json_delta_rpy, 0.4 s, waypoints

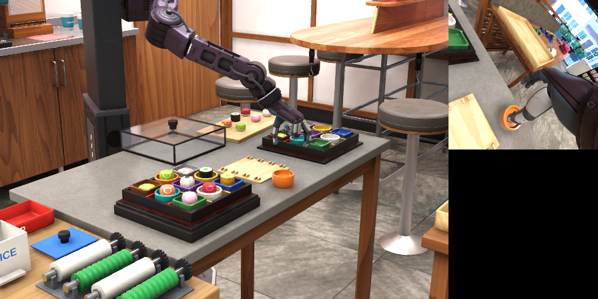R 254 -628 109, 1 1 -100, 82 -58 0, 65, tips 12 1 105, 20 78 106, 6 79 105, -8 34 55, -18 33 50. Base. Camera -461 -1998 607, 34 88 -32, 93 -36 -1

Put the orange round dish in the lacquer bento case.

{"arm": {"position": {"x": -32.6, "y": -26.0, "z": -45.3}, "rotation": {"roll": -0.5, "pitch": 0.3, "yaw": -2.8}, "thumb": {"thumb_x": 0.0, "thumb_y": -0.6, "thumb_z": 0.0}, "index": {"index_x": -0.7, "index_y": -0.5, "index_z": -0.7}, "middle": {"middle_x": -0.1, "middle_y": -0.5, "middle_z": -0.7}, "ring": {"ring_x": 0.0, "ring_y": 0.0, "ring_z": -0.1}, "little": {"little_x": 0.2, "little_y": 0.0, "little_z": 0.1}}, "base": {"forward": 0.0, "left": 0.1, "turn_left": 0.0}}
